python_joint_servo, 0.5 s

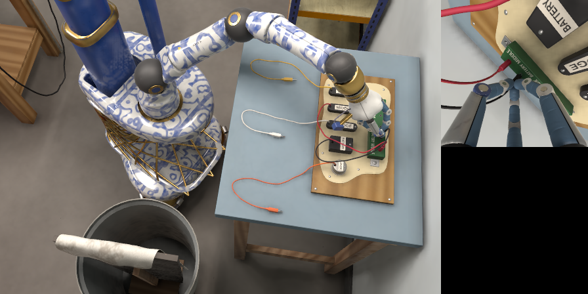R joints 125 -58 92 62 73 64 -140, 728 212 77, 65 9 -76, -50 80 -34, 2, tips 0 -10 146, 7 4 145, -8 5 146. Torso joints 300. Base. Camera 707 -436 1163, -26 29 -92, 80 60 -3
arm.servo_j([2.184, -1.014, 1.602, 1.080, 1.276, 1.123, -2.443])
arm.gripper.move(0.002)
arm.move_thumb(0.000, -0.010, 0.146)
arm.move_index(0.007, 0.004, 0.145)
arm.move_middle(-0.008, 0.005, 0.146)
torso.move(0.300)
base.move(0.000, 0.000, 0.000)

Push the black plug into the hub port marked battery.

arm.servo_j([2.170, -1.030, 1.616, 1.118, 1.288, 1.093, -2.462])
arm.gripper.move(0.000)
arm.move_thumb(0.000, -0.006, 0.144)
arm.move_index(0.004, 0.002, 0.144)
arm.move_middle(-0.003, 0.002, 0.144)
